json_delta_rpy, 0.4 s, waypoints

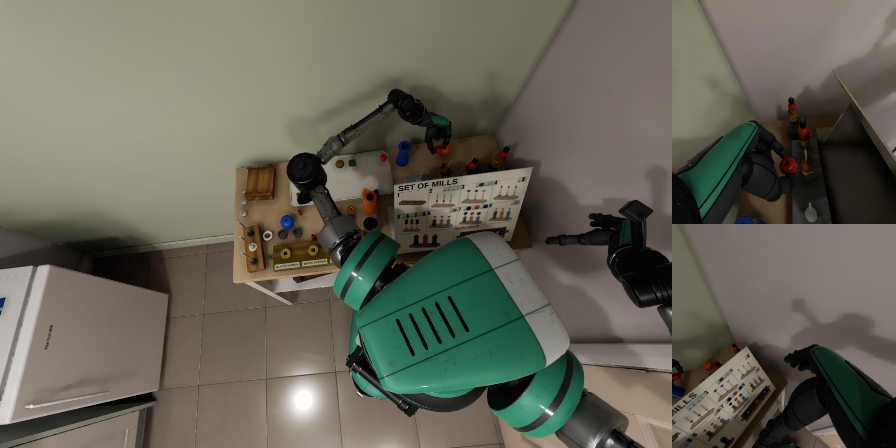R 328 -108 438, 16 52 -84, 87 -47 -13, 96, tips 15 -12 123, 21 106 124, 4 106 125, -13 107 122, -28 104 102. L 514 255 218, -21 -37 -90, -88 48 0, 12, tips 15 -27 124, 15 -65 125, 7 -44 68, -10 -41 61, -21 -40 55. Base. Camera -104 110 1070, 24 28 -93, 59 -80 -9

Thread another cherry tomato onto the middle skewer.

{"right": {"position": {"x": -0.6, "y": -0.2, "z": 0.5}, "rotation": {"roll": 0.0, "pitch": 0.3, "yaw": 0.0}, "thumb": {"thumb_x": -0.1, "thumb_y": 0.0, "thumb_z": 0.0}}, "left": {"position": {"x": 13.4, "y": -29.4, "z": 3.2}, "rotation": {"roll": -1.7, "pitch": 1.2, "yaw": -2.0}, "grip": 0.00, "thumb": {"thumb_x": 0.1, "thumb_y": -5.0, "thumb_z": -0.9}, "index": {"index_x": 0.4, "index_y": 4.7, "index_z": -0.9}, "middle": {"middle_x": -0.1, "middle_y": 0.0, "middle_z": -0.1}, "ring": {"ring_x": -0.1, "ring_y": 0.3, "ring_z": 0.1}, "little": {"little_x": 0.3, "little_y": 0.0, "little_z": -0.1}}, "base": {"forward": -0.2, "left": 0.1, "turn_left": 0.0}}
